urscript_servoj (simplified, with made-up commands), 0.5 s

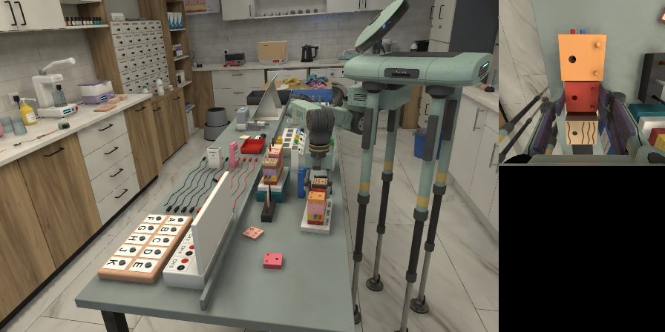R joints -66 110 -91 73 -70 95 24, 81 581 98, 0 1 -100, 90 43 0, 49. Torso joints 618. Base. Camera -431 1463 631, 62 -68 -39, -75 -66 -6
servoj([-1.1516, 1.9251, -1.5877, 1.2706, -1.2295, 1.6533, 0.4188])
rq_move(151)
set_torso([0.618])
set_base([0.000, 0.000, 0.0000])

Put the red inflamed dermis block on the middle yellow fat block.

servoj([-1.1577, 1.9266, -1.5906, 1.2618, -1.2267, 1.6622, 0.4162])
rq_move(123)
set_base([0.000, 0.000, 0.0001])
